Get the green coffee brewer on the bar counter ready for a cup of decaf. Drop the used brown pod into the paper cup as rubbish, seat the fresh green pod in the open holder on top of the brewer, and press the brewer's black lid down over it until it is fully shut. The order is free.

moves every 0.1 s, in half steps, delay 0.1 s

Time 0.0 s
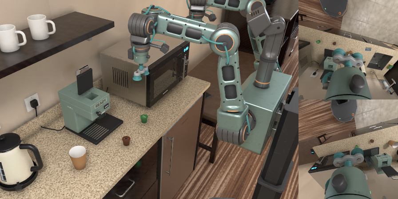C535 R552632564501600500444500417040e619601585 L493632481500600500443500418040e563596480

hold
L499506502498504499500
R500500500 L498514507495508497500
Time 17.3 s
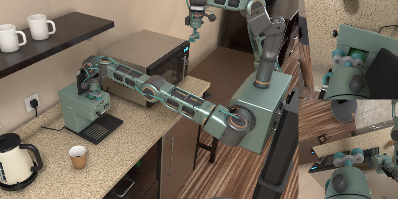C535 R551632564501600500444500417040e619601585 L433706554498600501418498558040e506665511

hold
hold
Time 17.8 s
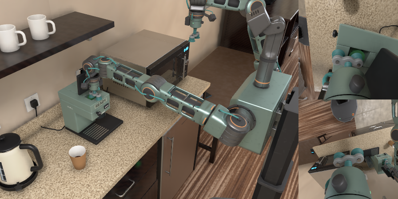C535 R551632564501600500444500417040e619601585 L433706554498600501418498557040e506663511

L505444497510500514500
L505430497513500519500
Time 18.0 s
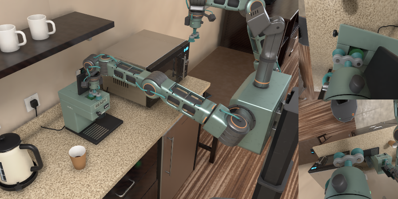C535 R551632564501600500444500417040e619601585 L433702554495600503418494557040e509652509

L503424497517500525500
L502428499520500528500
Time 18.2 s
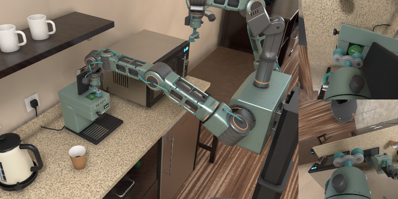C535 R551632564501600500444500417040e619601585 L434696554489599507419487557040e510646508

L500430500520500530500
L501430502520500528500
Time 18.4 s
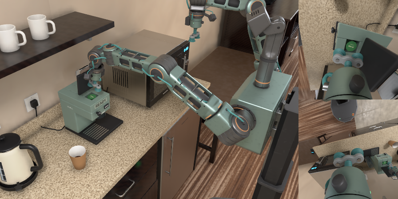C535 R551632564501600500444500417040e619601585 L434686554476596516422471555040e516631501

L500428500520500528500
L500430500520500528500
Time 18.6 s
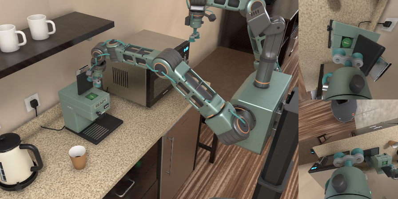C535 R551632564501600500444500417040e619601585 L434678554467591523425459553040e520625496

L495432503522500529500
L488434509522500529500
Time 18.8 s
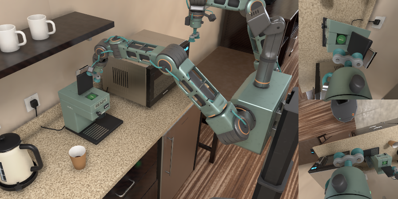C535 R551632564501600500444500417040e619601585 L434671554457585530430448549040e523620492

L474438519520500528500
L458442529520500528500
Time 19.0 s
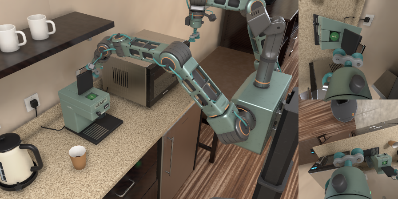C535 R552632564501600500444500417040e619601585 L432664555448577537436437544040e524618490

L440450540517500527500
L432460547514500523500
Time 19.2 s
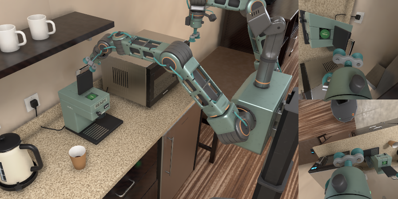C535 R552632564501600500444500417040e619601585 L427658558441569542443428539040e522620492

L428480550509500512500
L432496547503500505500
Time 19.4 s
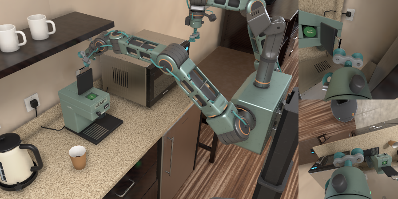C535 R552632564501600500444500417040e619601585 L421654562437564544448423537040e520623494

L447516536500500500500
L467532525
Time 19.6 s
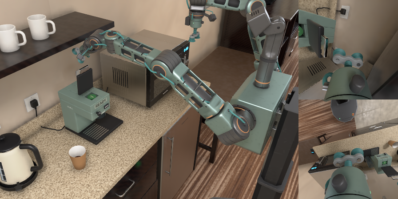C535 R551632564501600500444500417040e619601585 L413654568436562545449422536040e512640504

L487538512498500499500
L503498497500500500500
